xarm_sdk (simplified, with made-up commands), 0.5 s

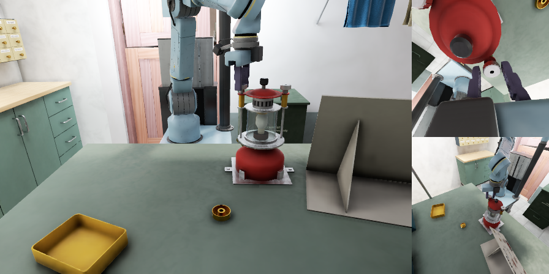R 463 236 260, 1 1 -100, 89 -46 1, 34. Base. Camera 1184 180 405, -92 -7 -39, -6 100 -3
arm.set_servo_cartesian([462.8, 235.7, 259.7, 179.5, -0.6, 62.5])
arm.set_gripper_position(406)
base.move(0.0, 0.0, 0.0)

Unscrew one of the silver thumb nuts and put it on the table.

arm.set_servo_cartesian([477.1, 245.0, 259.5, 180.4, -0.3, 3.4])
base.move(0.0, 0.1, 0.0)
